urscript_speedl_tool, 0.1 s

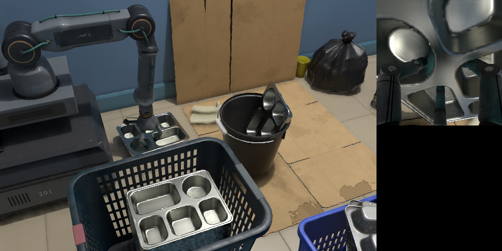R -177 1132 1194, 0 100 0, 42 0 91, 48, tips 0 -32 146, 33 23 146, -19 15 145. Camera 1173, 0 66 75, 100 0 0

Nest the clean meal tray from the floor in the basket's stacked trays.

speedl(in_tool([-0.094, -0.032, -0.249, 0.02, 0.00, 1.04]), a=5)
rq_move(195)
set_thumb([0.000, 0.000, 0.000])
set_index([0.000, 0.000, 0.000])
set_middle([0.000, 0.000, 0.000])
